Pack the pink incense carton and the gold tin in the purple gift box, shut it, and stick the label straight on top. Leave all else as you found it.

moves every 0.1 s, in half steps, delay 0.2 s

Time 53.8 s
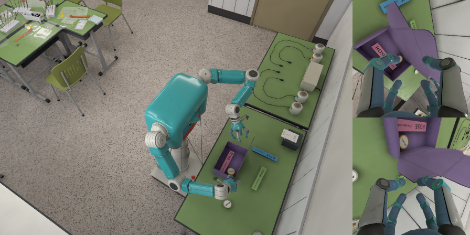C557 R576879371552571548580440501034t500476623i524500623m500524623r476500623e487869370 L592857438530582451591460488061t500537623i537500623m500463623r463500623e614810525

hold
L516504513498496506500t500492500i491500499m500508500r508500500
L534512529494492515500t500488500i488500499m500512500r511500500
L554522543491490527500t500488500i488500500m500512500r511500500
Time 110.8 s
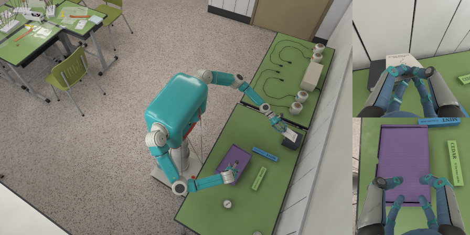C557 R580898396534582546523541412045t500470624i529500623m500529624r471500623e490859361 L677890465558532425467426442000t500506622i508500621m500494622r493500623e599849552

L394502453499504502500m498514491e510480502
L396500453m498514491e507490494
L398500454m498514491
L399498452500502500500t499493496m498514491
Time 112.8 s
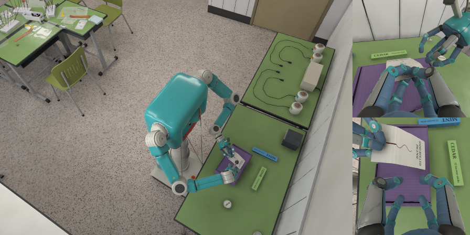C557 R580898396534582546523540412045t500470624i529500623m500529624r471500623e490859361 L580892420552532421463425445000t500506622i508500621m500494622r493500623e590865524

L500504500
L500520500497502501500t499492495i494501497
R502498505 L499532502497502503500t499492495i494501497
R514498523 L501536503498500504500t499492495i494502497
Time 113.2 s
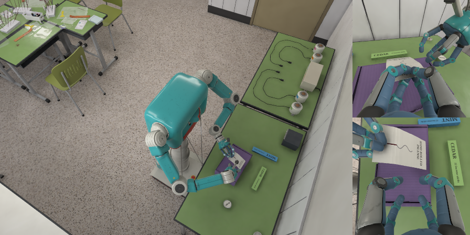C557 R580898396534582546523541412045t500470624i529500623m500529624r471500623e490859361 L580894420551532421463425445000t500506622i508500622m500494622r493500623e589865524

R527498539 L499532502500500506500t499492495i494502497
R534498549 L497528501504500510500t499492495i494502497e499502497
R538500550 L497522501510500513500t499492495i494502497
R539500553500502500500 L497518501513500516500t499492495i494502497
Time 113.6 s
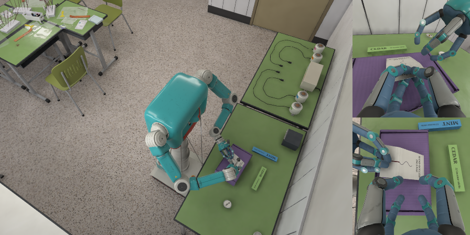C557 R584898402534582547523541412045t500471624i529500623m500529624r471500623e494859363 L580902420550534420466423446000t500506622i508500622m500494622r493500623e587868526

R538502550 L499516502514500519500t499492495i494502497
R529510544 L500512500512500518500t499492495i494502497
R523516533 L500508500510500513500t499491495i494502497
R512526518 Lt499491495i494502497
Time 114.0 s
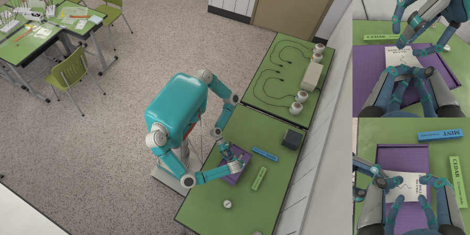C557 R593899413534582546523541412045t500470624i529500623m500529624r471500623e503859371 L580907421545547424475425439000t500506622i508500622m500494622r493500623e588867525

R505530509 L499498502501500503500t499491495i495502497
R500530504 Lt498492495i495503497m501513492
R499526502 Lt499495497i496502498m501508495r509500495
R499514502r499500500 L498496499t500499499i499500500m500502499r502500499
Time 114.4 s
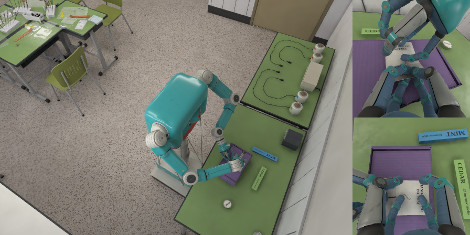C557 R595905416534582546523540411045t500470624i529500623m500529624r471500623e506860376 L580908421542552426479426436000t500506622i508500621m500494622r493500623e589866524

L498494499t500501500i501500500m500499500r499500500
Rr497500501 L498492499t500502500i502500500m500498500r498500500
Rm500504502r496500501 L498492499t500503500i503500500m500497500r497500500
Rm500505502 L500492500t500506500i506500500m500494499r494500499
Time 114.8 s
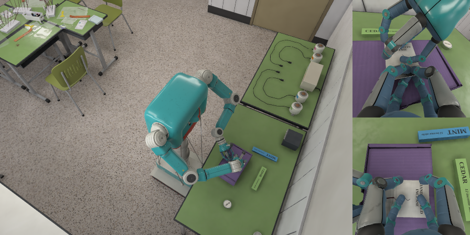C557 R596907416534582546523540411042t500470624i529500623m500526622r473500622e506860377 L580908421542552426479426436002t500508622i509500622m500493623r492500623e590865524

Rr495500501 Lt500507500m500492499r492500499
Rm500506502 L501494503t500505501i504500501m500492499r494500500
Rm500507502r494500502 L501494503t500503501
Rm500508502 Lm500495500r499500501
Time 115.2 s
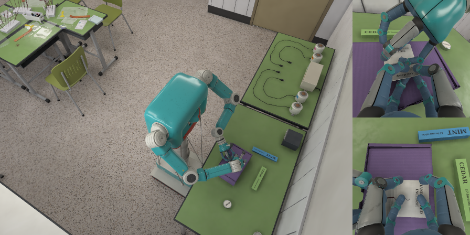C557 R596907416534582546523540411042t500470624i529500623m500526622r473500622e506860377 L580907420542552425479426437013t500513622i514500622m500487623r487500622e590865524

Lt500501500
Rm500509503r493500502 L503498503i501500500m500497501
Rm500510503
Rr492500502 L502498505m500498501
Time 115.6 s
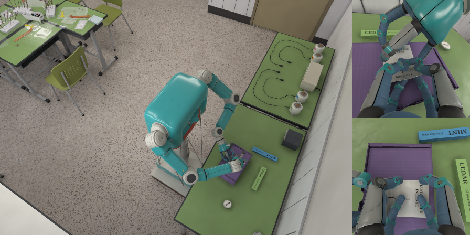C557 R596907417534582546523540411042t500470624i529500623m500526622r473500622e506860377 L580906420542551425479425437021t500516623i516500623m500482622r483500623e590865523

Rm500511503 L497500507m500499501
Rm500512503r492500502 L491500511m500499501
Rr491500502 L485498516m500500501
Rm500513503 L479496520e496504509
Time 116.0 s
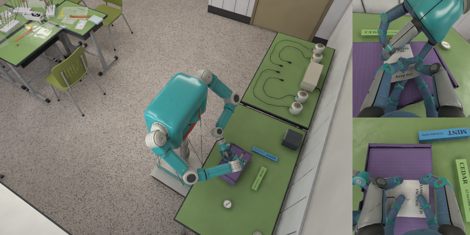C557 R596907417534582546523540412042t500470624i529500623m500526622r473500623e506860377 L579906421542552425479426437022t500517623i517500623m500481623r483500623e590865524

L469494524499500497500m500504498e495506513
Rm500513502 L459494531498502495500
L449496540493508491500m500508496
Rm500513502 L447500545488512487500
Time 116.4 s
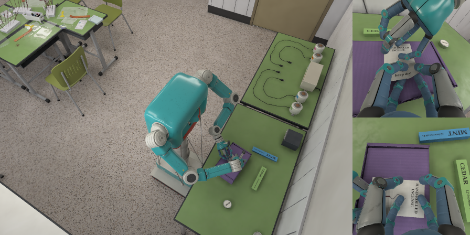C557 R596907417534582547523541412044t500470624i529500623m500528623r470500623e506860377 L575906424543550425477425437027t500517623i517500623m500476626r483500623e589866526

Rr494500502 L450510542486512486500m500502499
Rm500513502 L458524535488510487500e476520533
Re500498496 L477546519493506491500m500499501e477518514
L497562503e478516502
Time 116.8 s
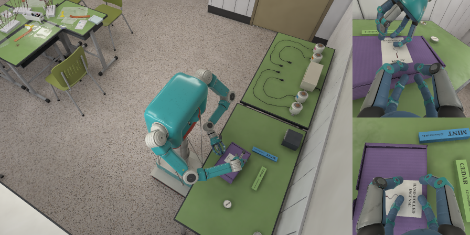C557 R596907417534582546523541412044t500470624i529500623m500528623r470500623e507860377 L565906432541541419467424445019t500517623i517500623m500484622r483500623e584870534

Rm500513503 L509558493e483512493
Rr495500502 L518542488
R497508497 L522522483
R494506498m500514503 L523508481
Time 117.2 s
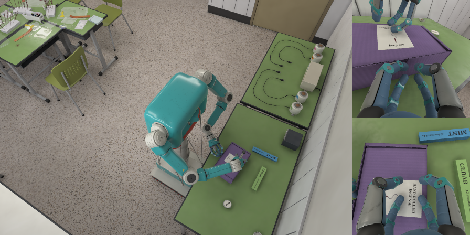C557 R596907417534582546523541412045t500470624i529500623m500529623r470500623e507860376 L564919434541537416462423448021t500517623i517500623m500483623r483500623e580874536

R484508507m500513502 L519500486i505500503
R474510515r497500501 Li507500504
R470512520m500508501r499500500 Li508500504
R471512518m500506502 Li510500505
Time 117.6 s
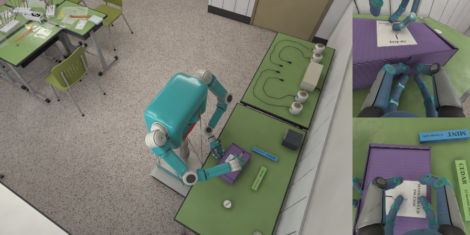C557 R595906417535582546524540411049t500470624i529500623m500533624r467500625e506860376 L566921432541536416462423448021t500517623i511500620m500483623r483500623e580874534

R471512518502502505500m500505502r501500500 Li511500505
R471512518m500504502r501500499 Li512500505
R471510518m500503502r502500499 Li513500506
R474510517r503500499 Li514500505
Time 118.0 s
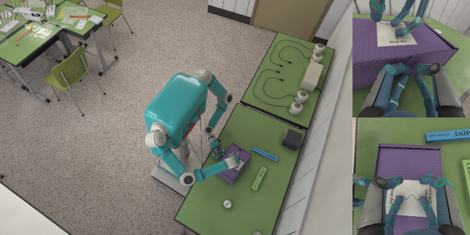C557 R589906422535582545523540411050t500470624i529500623m500534624r467500625e502863375 L566921432541537416462423448020t500516623i512500621m500483623r483500623e580874534

R485508511501500503500m500503501 Li515500505
R492508503m500503501 Li515500505
Li515500505
Rm500503501
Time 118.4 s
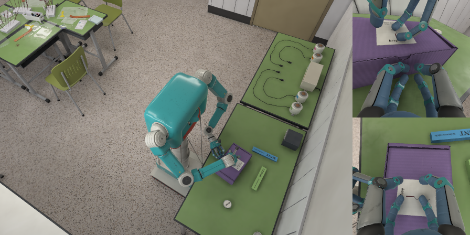C557 R586907424535582545523540411048t500470624i529500623m500532624r470500624e499865375 L566921432540537416462423448020t500516623i513500622m500483623r483500623e580874534

Li514500504
Rm500503501
Li511500503
Li509500502
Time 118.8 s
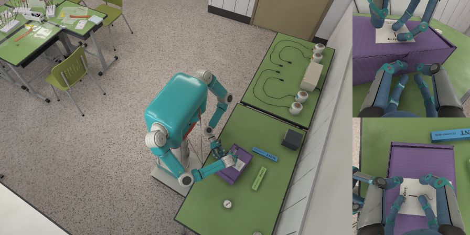C557 R586907424535582546523540411046t500470624i529500623m500530623r470500623e499865375 L566921431540537416462423448020t500516623i518500624m500483623r483500623e580874534

R498498499
R506484496501502503500 Li508500502
R519476486502504501500m500503501 Li506500502
R537480472500506500500m500499500 Li501500500
R547492465500506500500m500497499 Li499500500
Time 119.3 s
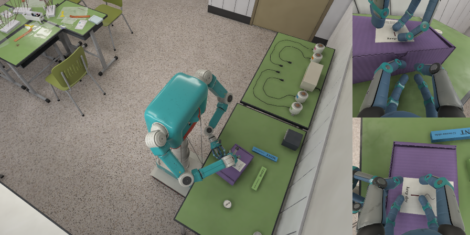C557 R586906424534582546522540411048t500470624i529500623m500532624r470500623e500864375 L567921431541537416462423448021t500517623i524500625m500483623r483500623e580874534

R543504470500506500500 Li494500498
R531512478 Li492500498
R515518489500502500500 L499498502i493500498
R503518497
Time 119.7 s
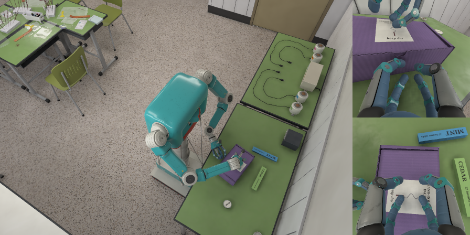C557 R595905417536582544518541410046t500470624i529500623m500530624r470500623e505860376 L567921431541537416462423448021t500517623i524500626m500483623r483500623e580874533

R497510501 Li498500499
hold
hold
R496484500m500503501 L495486517500506500500t500507500i506500500m500494500r493500500
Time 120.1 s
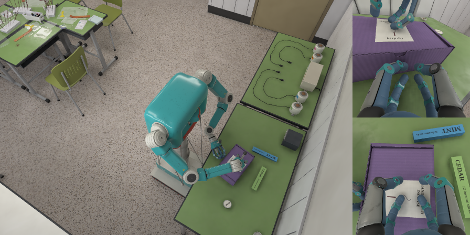C557 R597907416537582544517541410043t500470624i529500623m500527622r472500623e507860377 L567921431541537416462423448021t500517623i518500624m500483623r483500623e580874534

R491462496500500500500t500497500i504500500m500508502r495500501 L496474535500510500500t500513500i512500500m500488500r488500500
R473442482t500493500i508500500m500510501r491500500 L514460551500508500500t500511500e536464549
R449440466m500507500r493500500e458494444 L533448561e542450560
R433442453 L544442568e541442569
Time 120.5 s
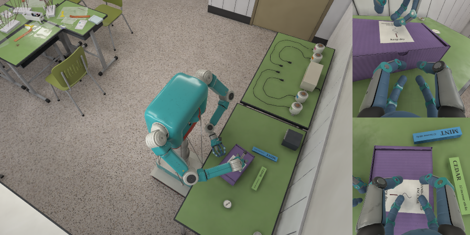C557 R596902415537582544517540410050t500469624i531500623m500532624r469500624e506859376 L567917436537537415460423450036t500525623i524500623m500476623r476500623e582872538

R427444451 L546442568r498500500e536438571
R429448452 L545446566i501500500e529436568
R436452455 L540450562e521436565
R449464466 L531460547e514448551
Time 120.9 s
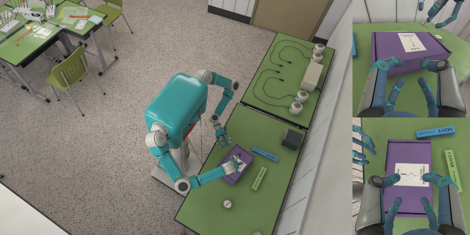C557 R582890405537582544517541410060t500464624i537500623m500537623r464500623e495858363 L577906451536537415460423450045t500529623i529500623m500471623r471500623e591859552

R464474477 L521472532e508464533
R481486488 L510484517
hold
R500498500 L500498500
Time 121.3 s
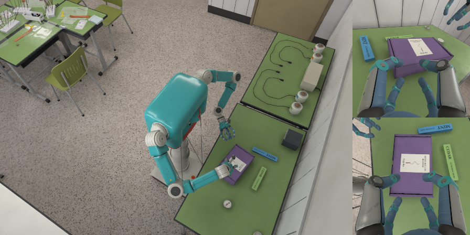C557 R572883398537582544517541410060t500464624i537500623m500537623r464500623e485857356 L583898460536537415460423450045t500529623i529500623m500471623r471500623e595848563

hold
hold
hold
R518506514
R539518527498502499500
